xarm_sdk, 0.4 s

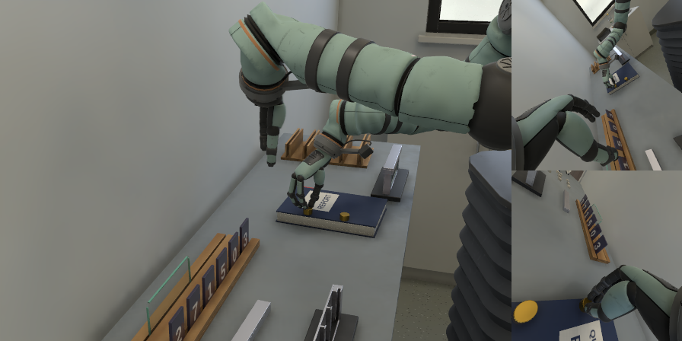R 455 -180 49, 1 0 -100, 88 47 1, 6, tips 12 29 104, 17 45 104, 3 49 105. L 534 157 283, 0 0 -100, -4 100 0, 55, tips 12 -5 104, 18 -73 105, 4 -73 105. Base. Camera 534 1004 571, 2 -93 -35, -100 -3 1
right.set_servo_cartesian([455.0, -179.5, 49.4, 179.6, 0.1, 118.1])
right.set_gripper_position(62)
right.move_thumb(11.9, 28.5, 104.2)
right.move_index(17.1, 44.7, 104.4)
right.move_middle(3.4, 49.2, 105.2)
left.set_servo_cartesian([534.0, 156.8, 282.5, -179.9, 0.0, -177.7])
left.set_gripper_position(581)
left.move_thumb(12.4, -5.4, 104.4)
left.move_index(17.5, -73.1, 105.0)
left.move_middle(3.8, -73.2, 105.1)
base.move(0.0, 0.0, 0.0)

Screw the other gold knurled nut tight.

right.set_servo_cartesian([453.5, -179.0, 45.5, 180.1, 0.1, 80.5])
right.set_gripper_position(103)
right.move_thumb(13.3, 30.6, 103.8)
right.move_index(19.2, 58.5, 107.9)
right.move_middle(3.4, 49.2, 105.7)
left.set_servo_cartesian([535.0, 157.8, 282.0, -179.9, -0.1, -177.7])
left.set_gripper_position(583)
left.move_thumb(12.2, -4.9, 104.5)
left.move_middle(3.8, -73.7, 104.5)
base.move(-0.1, 0.0, 0.0)
